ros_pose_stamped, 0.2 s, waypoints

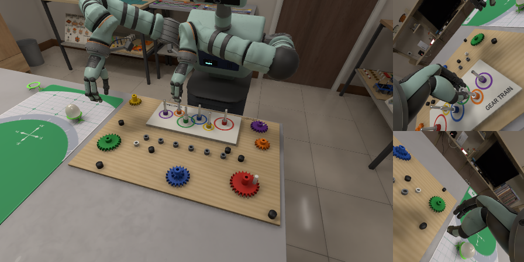R 635 -272 126, 0 0 -100, 100 -1 0, 27, tips 12 19 104, 20 59 105, 6 59 106. L 517 -68 89, 0 0 -100, -100 0 0, 9, tips 13 -26 105, 20 -46 106, 5 -49 106. Base. Camera 1075 151 482, -71 -19 -67, -29 96 3
right_pose: {position: {x: 0.6346, y: -0.2722, z: 0.1261}, orientation: {x: -0.710, y: -0.704, z: -0.002, w: 0.001}}
right_gripper: {position: 0.0272}
right_thumb: {thumb_x: 0.0124, thumb_y: 0.0193, thumb_z: 0.1043}
right_index: {index_x: 0.0200, index_y: 0.0593, index_z: 0.1052}
right_middle: {middle_x: 0.0057, middle_y: 0.0589, middle_z: 0.1055}
left_pose: {position: {x: 0.5170, y: -0.0678, z: 0.0892}, orientation: {x: -0.706, y: 0.708, z: 0.000, w: 0.001}}
left_gripper: {position: 0.0087}
left_thumb: {thumb_x: 0.0128, thumb_y: -0.0261, thumb_z: 0.1049}
left_index: {index_x: 0.0200, index_y: -0.0464, index_z: 0.1062}
left_middle: {middle_x: 0.0052, middle_y: -0.0485, middle_z: 0.1057}
base: {forward: 0.0000, left: 0.0000, turn_left: 0.000}

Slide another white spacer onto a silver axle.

right_pose: {position: {x: 0.6346, y: -0.2721, z: 0.1262}, orientation: {x: -0.710, y: -0.704, z: -0.002, w: 0.001}}
right_thumb: {thumb_x: 0.0122, thumb_y: 0.0195, thumb_z: 0.1044}
right_index: {index_x: 0.0200, index_y: 0.0594, index_z: 0.1052}
right_middle: {middle_x: 0.0057, middle_y: 0.0590, middle_z: 0.1055}
left_pose: {position: {x: 0.5171, y: -0.0678, z: 0.0769}, orientation: {x: -0.706, y: 0.708, z: 0.000, w: 0.001}}
left_gripper: {position: 0.0000}
left_thumb: {thumb_x: 0.0136, thumb_y: -0.0316, thumb_z: 0.1037}
left_index: {index_x: 0.0192, index_y: -0.0431, index_z: 0.1051}
left_middle: {middle_x: 0.0051, middle_y: -0.0471, middle_z: 0.1055}
